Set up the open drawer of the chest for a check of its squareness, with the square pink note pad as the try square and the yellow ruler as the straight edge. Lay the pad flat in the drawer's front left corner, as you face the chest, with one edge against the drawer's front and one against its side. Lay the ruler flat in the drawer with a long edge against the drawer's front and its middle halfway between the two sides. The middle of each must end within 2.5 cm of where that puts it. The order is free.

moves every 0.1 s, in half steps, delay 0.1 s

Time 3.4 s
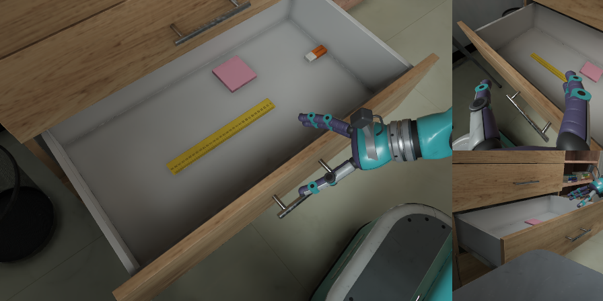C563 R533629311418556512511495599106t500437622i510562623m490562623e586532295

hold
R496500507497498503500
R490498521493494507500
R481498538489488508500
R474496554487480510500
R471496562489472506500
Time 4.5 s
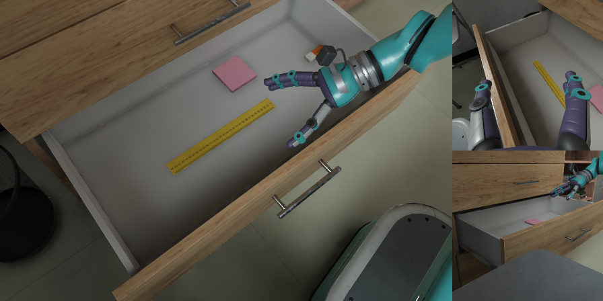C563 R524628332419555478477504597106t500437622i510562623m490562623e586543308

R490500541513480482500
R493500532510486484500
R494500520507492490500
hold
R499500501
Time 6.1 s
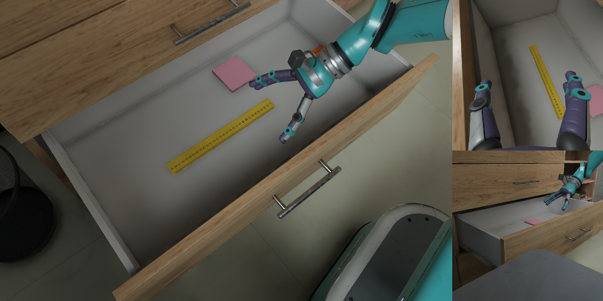C563 R522641340431567473464500593106t500437622i510562623m490562623e583559311

hold
hold
hold
R490516504501494499500t500507500i500493500m500493500
R477534511506488497500t500512500i500488500m500488500
R465554518508482497500t500511500i500489500m500489500
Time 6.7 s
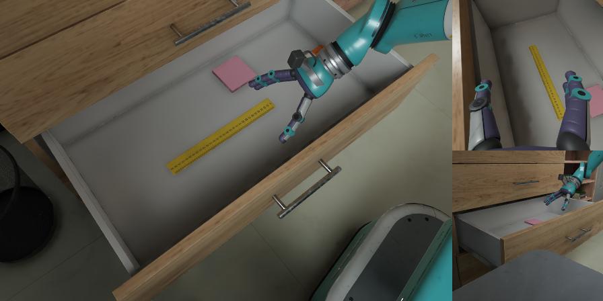C563 R522642340431567472463500593106t500438623i510561624m490561624e583561311

R456566521513478496500t500509499i500490499m500490499
R449576522516474496500t500507499i500490499m500490499
R448580524518474499500t500506500i500489500m500489500
R450578521520476500500t500506500i500488500m500488500
R453572518521478499500t500506500i500488500m500488500
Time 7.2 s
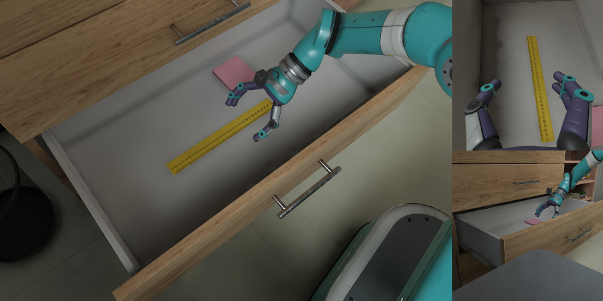C563 R511659345440572467444491583076t500453622i510543623m490543623e573581318

R463558514518482499500t500507500i500488500m500488500
R473542510514488500500t500508500i500488500m500488500
R486522506t500509500i500489500m500489500
Rt500509500i500495500m500495500
R500500500501500501500t500509500i500496500m500496500
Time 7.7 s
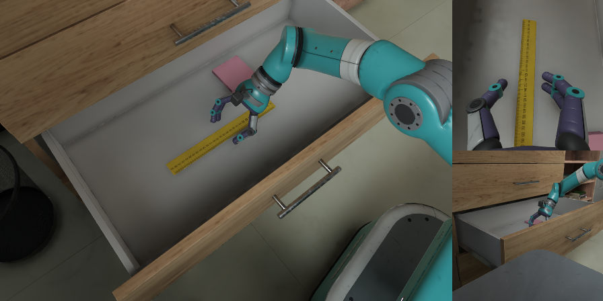C563 R502672348445577468433482572049t500463622i510526623m490526623e568599318

Rt500511500
R501500501t500507499i500493499m500493499
Rt500503500i500499500m500499500
Rt500505499i500496499m500496499
R500502500t500502500i500502500m500502500
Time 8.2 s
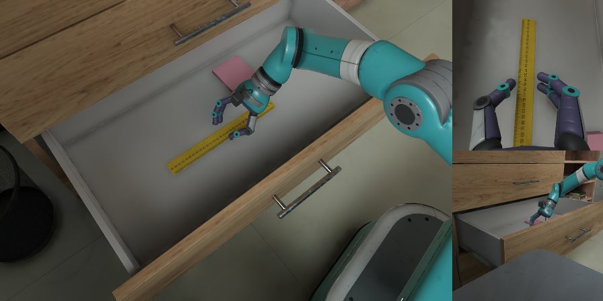C563 R502672349444577469433481572031t500475622i510520623m490520623e568599318

R500514500
R499526499
R497528500
R500522500
R500512500
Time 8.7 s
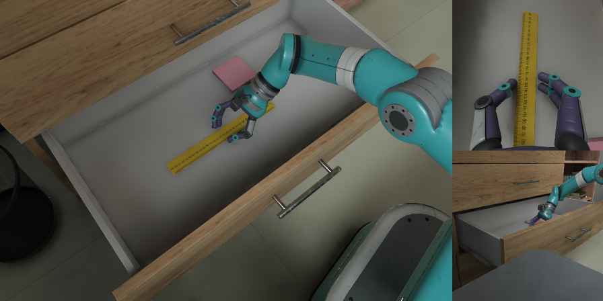C563 R502677349444577469433481572031t500477622i510522623m490522623e568603318

R500506500
hold
hold
Rt500503500i500497500m500497500
Rt500511500i500489500m500489500
R499502501i500489500m500489500
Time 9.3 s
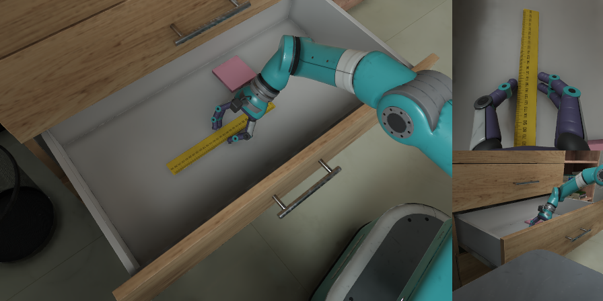C563 R502678348444577469433481572028t500478622i510521623m490521623e568605318

Rt500501500i500499500m500499500
Rt500502499i500499499m500497499
Ri500500499
Rt500504499i500496499m500495499
hold
hold
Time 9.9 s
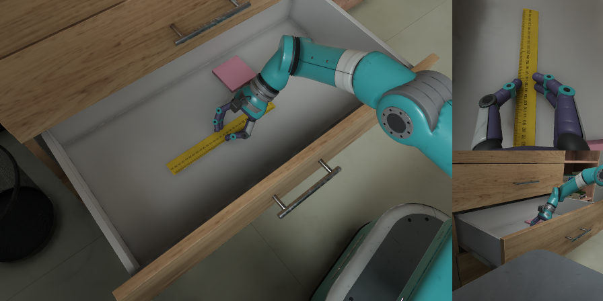C563 R502678349444577469433481572016t500485621i510513622m490516623e568605318

hold
R514502492
R531502480
R551502469
R564500462
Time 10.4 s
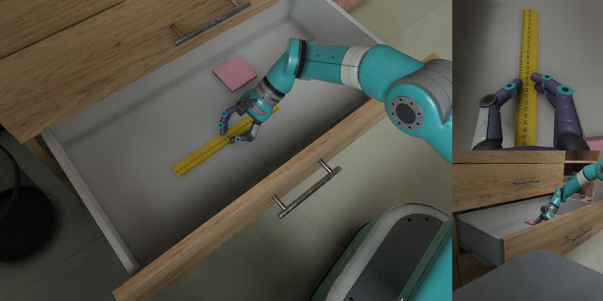C563 R506678346444577469434480572014t500485621i510511622m490517624e568599318

R569500456
R565500458
R552502468
R537502478
R521502487
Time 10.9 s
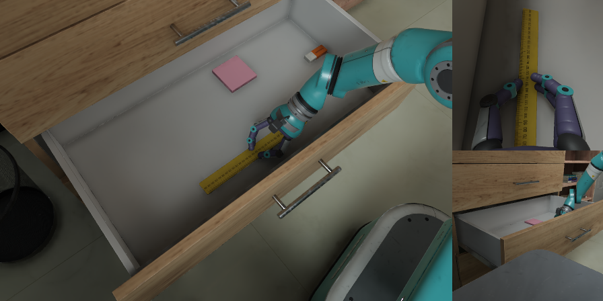C563 R522678337444577469434480572014t500485621i510511622m490517624e574583319

Rt500502500i500501501m500495499
Rt500503499
Ri500499500m500494498
R497500500i500499499
R497498500t500497500i500505500m500500499
R497494500t500487501i500516501m500510500
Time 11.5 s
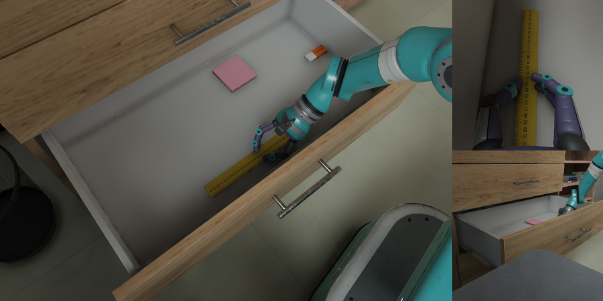C563 R523678336444577469434481572014t500485622i510511622m490517623e575582319

R496484504t500480501i500522501m500517500
R494478511497502503500t500482500i500519500m500517500
R483484531493504507500i500512500
R472494551489506511500
R466502559487506513500
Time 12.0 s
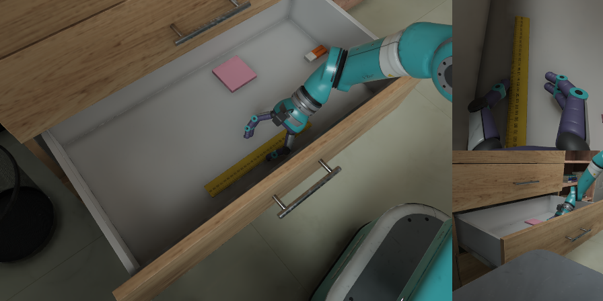C563 R521674340441574467435481574054t500465622i510533623m490533623e575582319

R467506558487506513500
R479514538490504510500
R493518516494504506500
R507514493
R518508479
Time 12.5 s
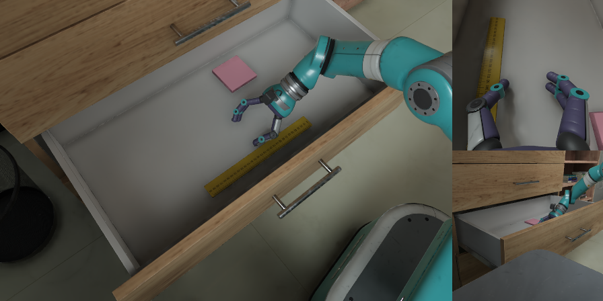C563 R515677349435566464439483578056t500464622i510535623m490534623e576599323

R524502470
R524500468
R524500468
R524500468
R523500469
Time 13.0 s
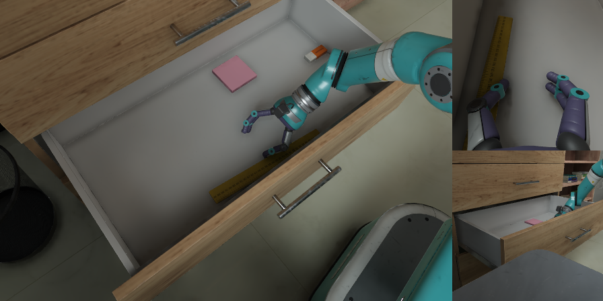C563 R521677342434566464440483578056t500465622i510535623m490534623e578591323

R520500475
R511500486
hold
hold
Rt500499501
R500498503t500495501i500504500m500504500
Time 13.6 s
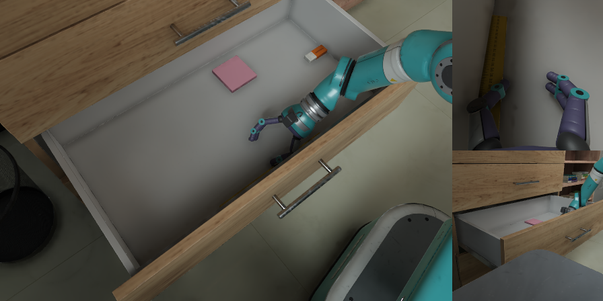C563 R525677338434566464440483578055t500465622i510535623m490534623e579587322

R500486514500502500500t500485500i500512500m500512500
R497472528500506500500t500476499i500519500m500520500
R493470541500514503500t500481499
R490478547499524504500t500490499
R490490547499532504500t500498500
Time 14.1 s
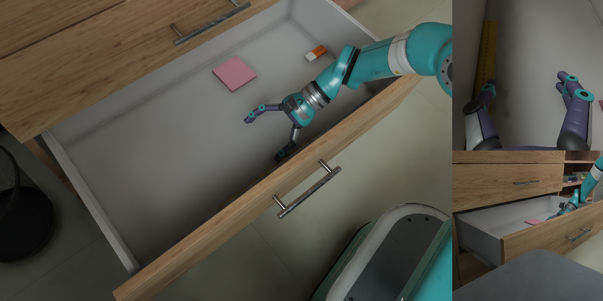C563 R524672344431566468445482582095t500443622i510552623m490553623e580585322

R487494547499536504500t500501500
R487498547499538504500i500501500
R487498547499540504500t500501500
R489498545499540504500
R487498544499540504500
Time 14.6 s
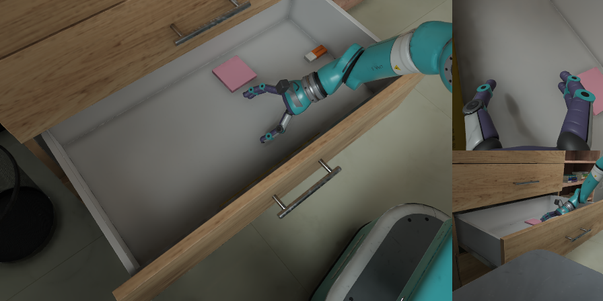C563 R520671356423563491475483595096t500444622i510555623m490555623e581585323

R486498545499538504500
R486498545499538504500
R487498544499538504500
R487496544499540504500
R487496544499540504500
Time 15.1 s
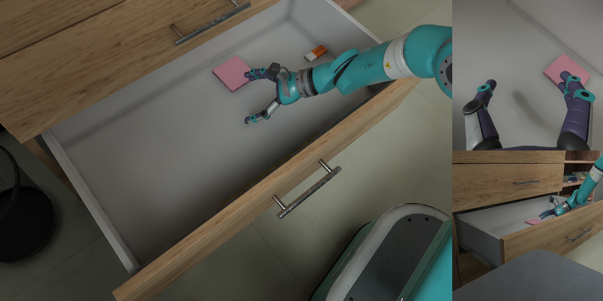C563 R517670368422560517509484598096t500444622i510555623m490555623e579585322

R486498542499540504500
R484498544499540504500
R486498545499540504500
R484496547499538504500
R486496548499538504500
